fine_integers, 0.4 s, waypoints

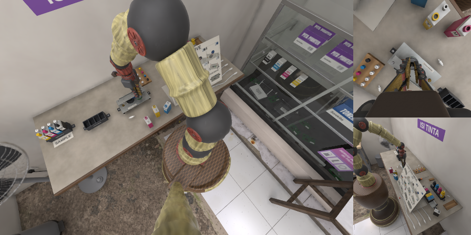R 510 -30 949, 0 0 -100, -54 84 0, 10. Base. Camera 7 131 1653, 28 -28 -92, -73 -69 -1
51035,-3023,94889,-8914,30109,33,1018,0,0,0

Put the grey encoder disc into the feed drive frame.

51024,-3014,94707,-8919,30156,1,3035,103,65,-4
